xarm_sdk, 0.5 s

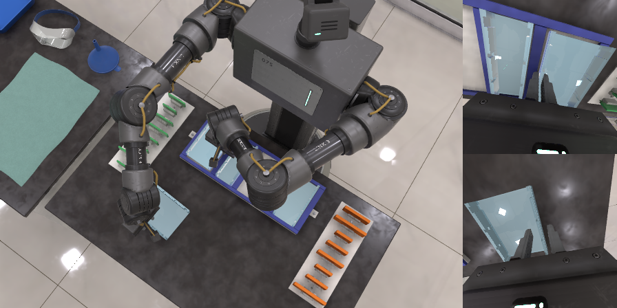R 645 -152 40, 0 0 -100, 100 -7 0, 30. L 309 -92 41, -4 -7 -100, 0 -100 7, 6. Base. Camera 712 204 1454, -27 -18 -95, -57 82 1
right.set_servo_cartesian([644.6, -151.8, 40.5, -179.8, 0.2, 86.0])
right.set_gripper_position(234)
left.set_servo_cartesian([308.5, -91.8, 41.0, 176.3, 2.3, -0.1])
left.set_gripper_position(49)
base.move(0.0, 0.0, 0.0)

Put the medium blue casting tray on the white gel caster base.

right.set_servo_cartesian([644.2, -152.0, 22.6, -179.8, 0.1, 86.5])
left.set_servo_cartesian([312.3, -88.5, 36.5, 178.1, 0.7, 0.0])
left.set_gripper_position(3)
